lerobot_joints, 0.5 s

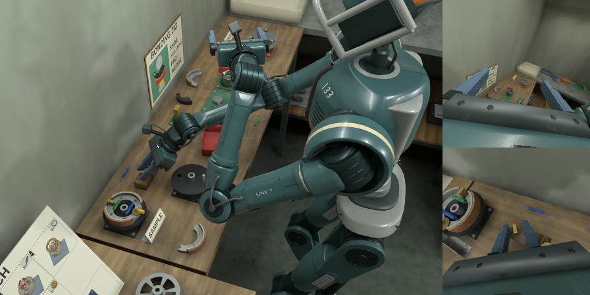R joints 50 -2 -59 60 -154 49 20, 614 104 869, 57 40 -72, 57 -82 0, 28. L joints 54 11 -28 134 -126 71 19, 376 -55 1298, 40 -91 -7, -92 -40 2, 110. Torso joints 441. Base. Camera 102 923 1888, 22 -68 -70, -95 -31 0
{"right_j1.pos": 49.6, "right_j2.pos": -2.1, "right_j3.pos": -59.4, "right_j4.pos": 60.2, "right_j5.pos": -153.7, "right_j6.pos": 49.5, "right_j7.pos": 19.9, "right_grip.pos": 25, "left_j1.pos": 53.6, "left_j2.pos": 10.9, "left_j3.pos": -28.0, "left_j4.pos": 133.5, "left_j5.pos": -125.9, "left_j6.pos": 71.4, "left_j7.pos": 18.9, "left_grip.pos": 100, "t1.pos": 441.4, "forward.pos": 0.0, "left.pos": 0.0, "turn_left.pos": 0.0}

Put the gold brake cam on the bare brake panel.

{"right_j1.pos": 49.6, "right_j2.pos": -2.1, "right_j3.pos": -59.3, "right_j4.pos": 60.2, "right_j5.pos": -153.7, "right_j6.pos": 49.5, "right_j7.pos": 19.9, "right_grip.pos": 0, "left_j1.pos": 53.5, "left_j2.pos": 10.9, "left_j3.pos": -28.0, "left_j4.pos": 133.5, "left_j5.pos": -125.9, "left_j6.pos": 71.4, "left_j7.pos": 18.9, "left_grip.pos": 100, "t1.pos": 441.4, "forward.pos": 0.0, "left.pos": 0.0, "turn_left.pos": 0.0}
